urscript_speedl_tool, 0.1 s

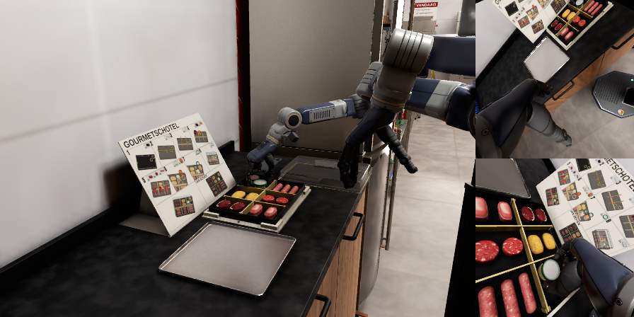R 63 497 1265, 0 100 1, -96 0 -27, 34, tips 15 13 124, 15 79 125, 6 44 67, -10 41 60, -22 40 53. L 273 277 722, 32 93 -20, 79 -37 -48, 96, tips 15 12 123, 21 -106 124, 4 -106 125, -13 -107 122, -28 -104 102. Base. Camera 549, -1 31 95, 100 3 0

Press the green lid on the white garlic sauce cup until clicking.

speedl(in_tool([0.000, 0.001, -0.040, 0.00, 0.00, 0.00]), a=5) # right
rq_move(164) # right
set_thumb([0.000, 0.000, 0.000]) # right
set_index([0.000, 0.009, 0.000]) # right
set_middle([0.000, -0.009, 0.016]) # right
set_ring([0.000, 0.000, 0.000]) # right
set_little([-0.005, 0.009, 0.012]) # right
speedl(in_tool([0.000, 0.000, 0.000, 0.00, 0.00, 0.00]), a=5) # left
rq_move(0) # left
set_thumb([0.000, 0.000, 0.000]) # left
set_index([0.000, 0.000, 0.000]) # left
set_middle([0.000, 0.000, 0.000]) # left
set_ring([0.000, 0.000, 0.000]) # left
set_little([0.000, 0.000, 0.000]) # left
set_base([0.000, 0.000, 0.00])
